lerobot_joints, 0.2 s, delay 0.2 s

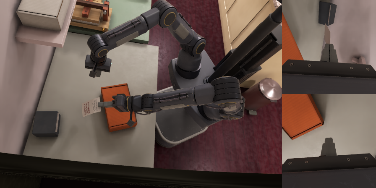R joints -10 46 -6 55 -17 80 -53, 615 -199 151, 4 -1 -100, 87 -48 4, 0. L joints -30 45 -13 95 -7 -20 91, 657 -38 161, 83 -42 -37, 37 -8 92, 0. Torso joints 393. Base. Camera 743 281 1027, -29 -32 -90, -90 40 15
{"right_j1.pos": -9.9, "right_j2.pos": 45.7, "right_j3.pos": -5.7, "right_j4.pos": 55.0, "right_j5.pos": -16.7, "right_j6.pos": 79.6, "right_j7.pos": -52.5, "right_grip.pos": 0, "left_j1.pos": -30.4, "left_j2.pos": 44.6, "left_j3.pos": -13.4, "left_j4.pos": 95.2, "left_j5.pos": -6.8, "left_j6.pos": -19.7, "left_j7.pos": 90.9, "left_grip.pos": 0, "t1.pos": 393.4, "forward.pos": 0.0, "left.pos": 0.0, "turn_left.pos": 0.0}

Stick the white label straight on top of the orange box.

{"right_j1.pos": -9.9, "right_j2.pos": 45.7, "right_j3.pos": -5.7, "right_j4.pos": 55.1, "right_j5.pos": -16.7, "right_j6.pos": 79.5, "right_j7.pos": -52.5, "right_grip.pos": 0, "left_j1.pos": -47.5, "left_j2.pos": 38.2, "left_j3.pos": -24.4, "left_j4.pos": 114.4, "left_j5.pos": 9.2, "left_j6.pos": -28.5, "left_j7.pos": 85.9, "left_grip.pos": 0, "t1.pos": 393.8, "forward.pos": -0.1, "left.pos": 0.0, "turn_left.pos": 0.0}
